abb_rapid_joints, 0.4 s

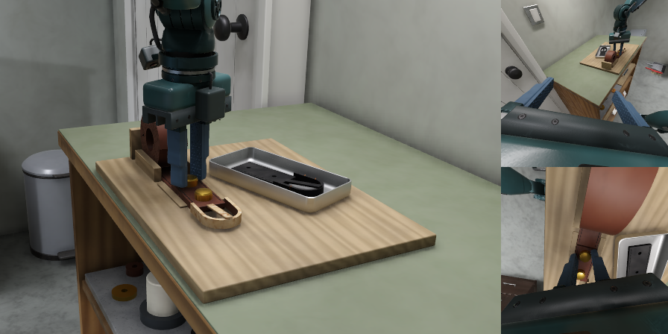R joints -34 127 20 117 -69 61 114, 391 -319 42, 0 -1 -100, 96 27 0, 26. L joints 19 40 17 144 -88 80 -27, 352 161 217, 49 -80 -33, -85 -36 -38, 110. Torso joints 344. Base. Camera -15 -941 329, 59 73 -35, 78 -62 4
T_ROB_R: MoveAbsJ [-33.7,127.3,20.4,117.2,-69.0,60.9,114.0], vmax, fine, tool0;
T_ROB_R: g_MoveTo 25.5;
T_ROB_L: MoveAbsJ [18.9,40.4,17.0,143.8,-87.9,80.2,-26.8], vmax, fine, tool0;
T_ROB_L: g_MoveTo 110.0;
Set_torso [344.4];
Set_base [0.0,0.0,0.0];

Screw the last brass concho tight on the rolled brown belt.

T_ROB_R: MoveAbsJ [-36.6,123.3,25.6,117.4,-72.9,65.1,64.1], vmax, fine, tool0;
